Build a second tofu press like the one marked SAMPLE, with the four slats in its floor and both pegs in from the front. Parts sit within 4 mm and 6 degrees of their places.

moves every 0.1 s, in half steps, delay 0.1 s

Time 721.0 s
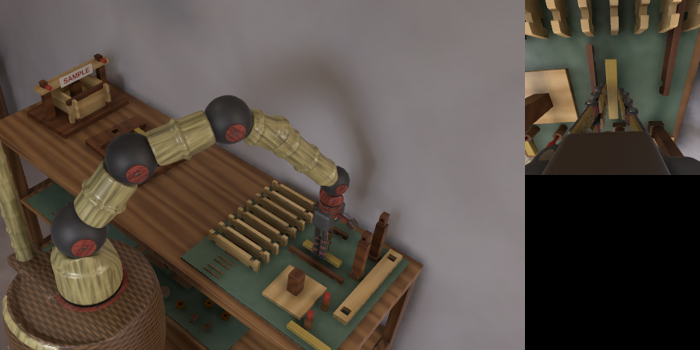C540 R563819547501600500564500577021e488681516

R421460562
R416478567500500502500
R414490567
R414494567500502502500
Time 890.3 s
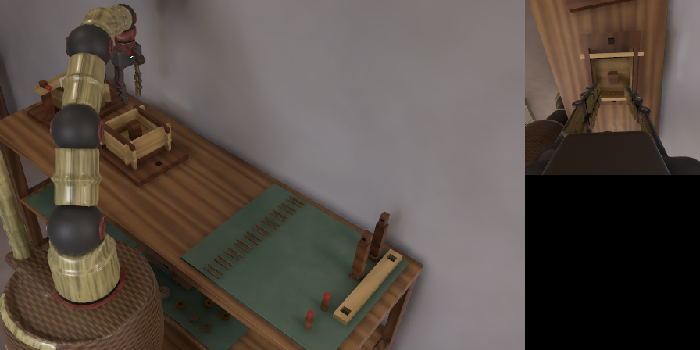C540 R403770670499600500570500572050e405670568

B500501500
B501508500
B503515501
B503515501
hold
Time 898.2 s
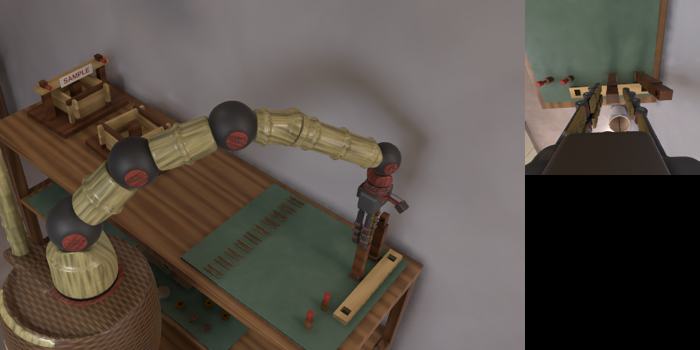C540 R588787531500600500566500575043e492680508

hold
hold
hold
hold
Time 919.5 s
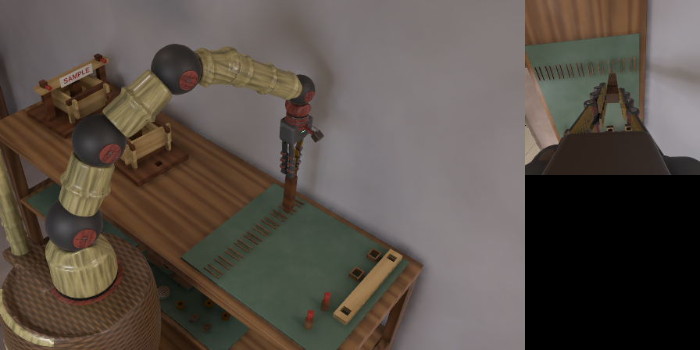C540 R535775587501600500568500573024e459659530

R402498553
R402498553
R402496551
R401498549
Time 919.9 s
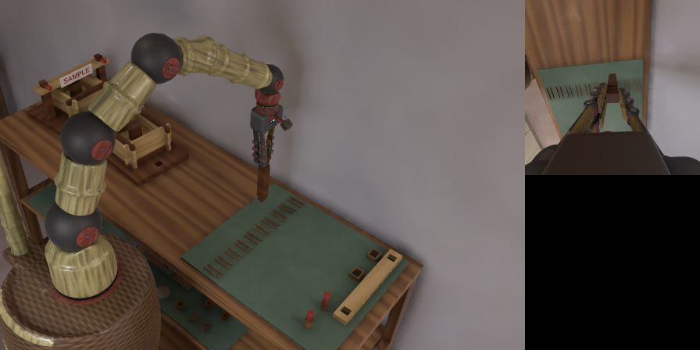C540 R514775599501600500568499573024e449655533

R404496550
R404498550
R406496550
R406498550500502502500
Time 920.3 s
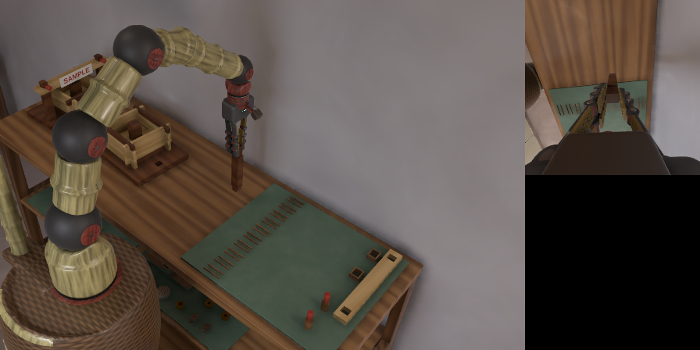C540 R493775611501600500568500573024e439653537

R404498550
R403498548
R405496548
R406496550
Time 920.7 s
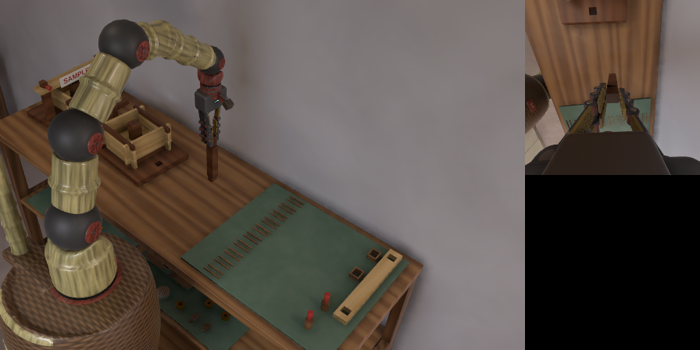C540 R472775622501600499569500572024e431652541

R404496550
R403498548
R405498548
R406498550502502502500
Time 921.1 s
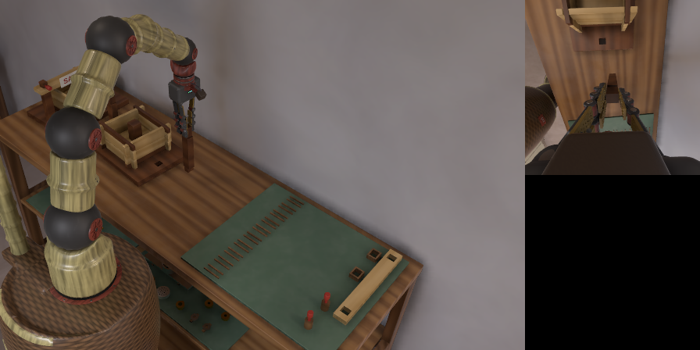C540 R451776633501600499569500572024e422654547

R407502548
R413508545
R432516535
R454520522
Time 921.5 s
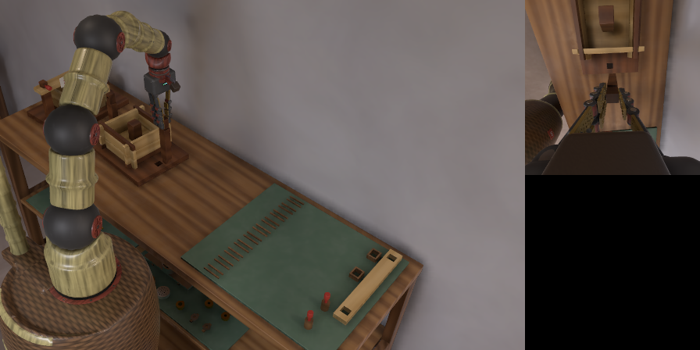C540 R431777644501600500570500572024e415657553

R479514509
R494504501
hold
hold
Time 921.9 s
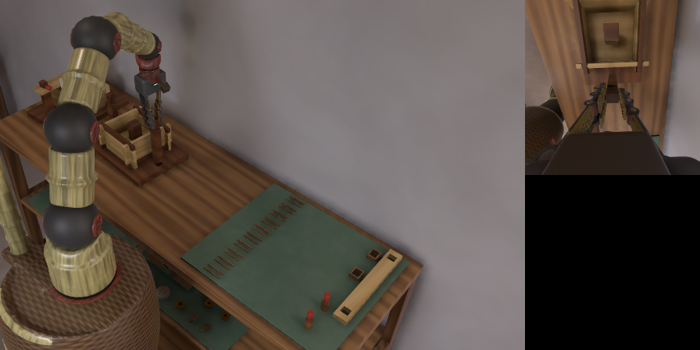C540 R425781648500600500570500572024e413659556

hold
hold
R501496496
R505496495
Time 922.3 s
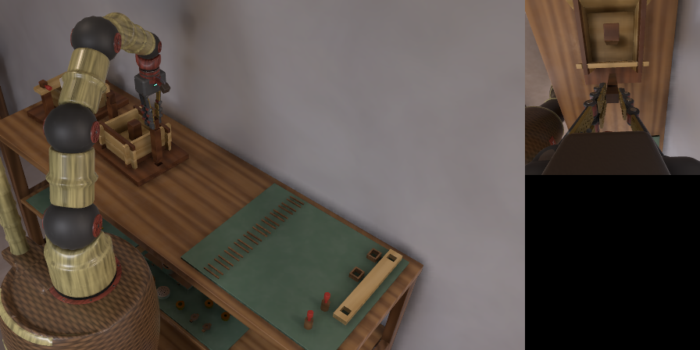C540 R425781648500600500570500572024e413659556

R505496495
hold
hold
hold
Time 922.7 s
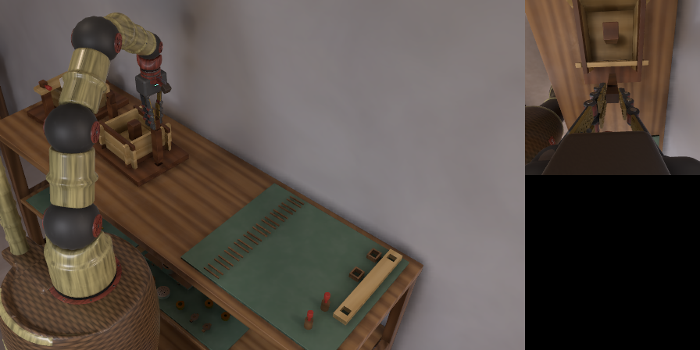C540 R425781648500600500570500572024e413659556

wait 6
R502502498
R502506498
R501508496
R500508496
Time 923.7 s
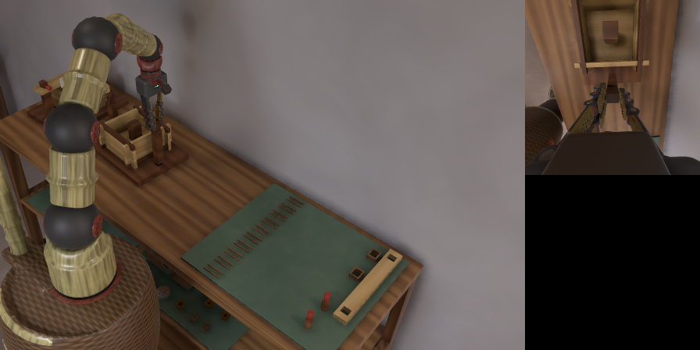C540 R426782648500600500570500572024e413660557

R500508496
R500510496
R500496498
hold
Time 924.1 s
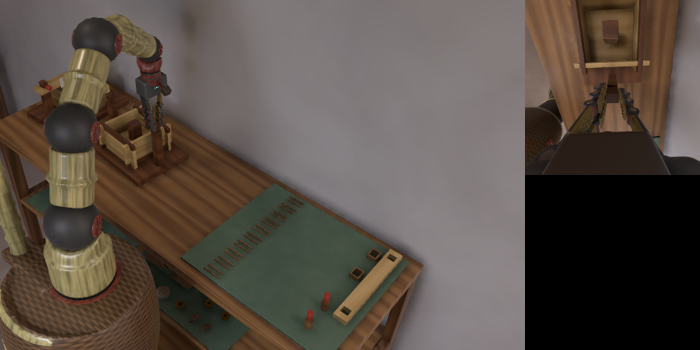C540 R426783648500600500570500572024e413660558

hold
R501496494
hold
hold
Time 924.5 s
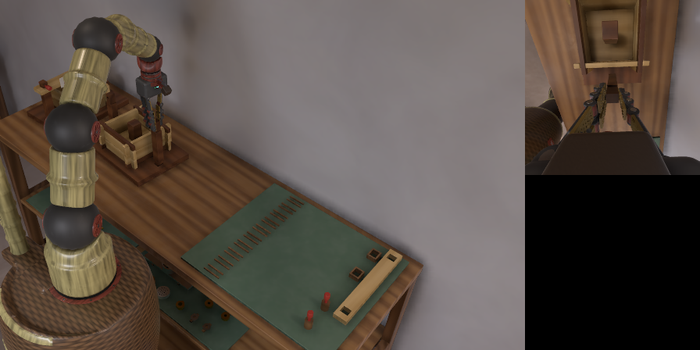C540 R426783648500600500570500572024e413660557

R500492498
R500488498
hold
hold
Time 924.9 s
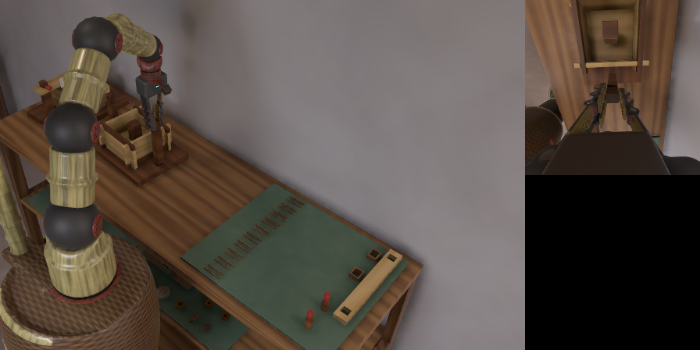C540 R426782648500600500570500572024e413660557

hold
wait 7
R498496498
R498498498
R500502498
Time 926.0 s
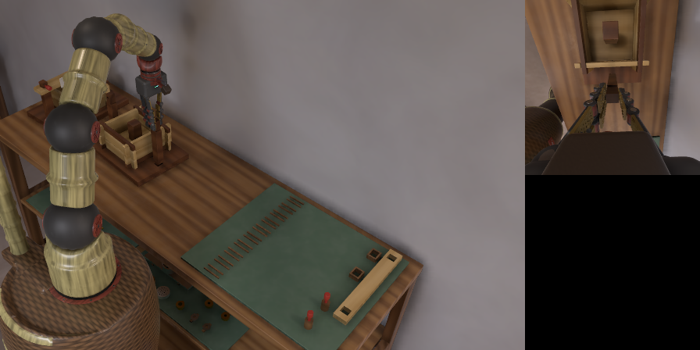C540 R425782648500600500570500572024e413660557

R500506496
R500508496
R500508496
R502508498
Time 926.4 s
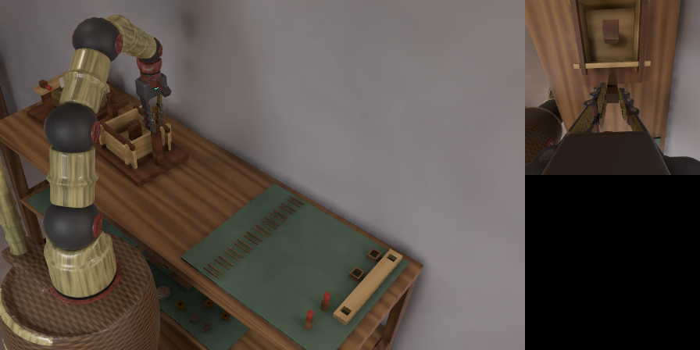C540 R425784648500600500570500572024e413660558

R502506498
R500506498
R500504496
hold
